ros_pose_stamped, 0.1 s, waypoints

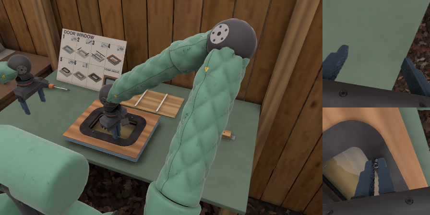R 556 -6 81, 0 0 -100, -88 47 0, 8. L 642 396 122, 0 0 -100, -98 22 0, 88. Base. Camera -175 -299 870, 76 11 -64, 14 -99 1
right_pose: {position: {x: 0.5561, y: -0.0057, z: 0.0808}, orientation: {x: 0.514, y: -0.858, z: 0.001, w: 0.000}}
right_gripper: {position: 0.0080}
left_pose: {position: {x: 0.6421, y: 0.3955, z: 0.1215}, orientation: {x: 0.625, y: -0.781, z: -0.001, w: 0.002}}
left_gripper: {position: 0.0878}
base: {forward: 0.0000, left: 0.0000, turn_left: 0.000}

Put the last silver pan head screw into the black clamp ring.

right_pose: {position: {x: 0.5564, y: -0.0055, z: 0.0764}, orientation: {x: 0.516, y: -0.857, z: 0.003, w: -0.001}}
right_gripper: {position: 0.0000}
left_pose: {position: {x: 0.6420, y: 0.3955, z: 0.1216}, orientation: {x: 0.625, y: -0.781, z: -0.001, w: 0.001}}
base: {forward: 0.0000, left: 0.0000, turn_left: -0.001}
